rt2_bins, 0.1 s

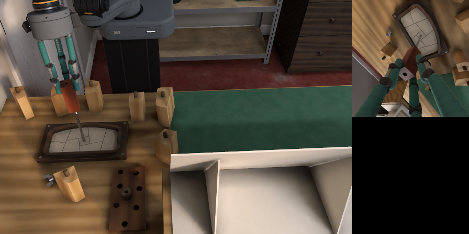R 605 -111 1092, 33 8 -94, -92 -20 -34, 37. Base. Camera 1332 154 1718, -69 3 -73, 4 100 -1

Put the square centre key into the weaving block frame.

0 128 128 126 128 128 128 255 128 128 128
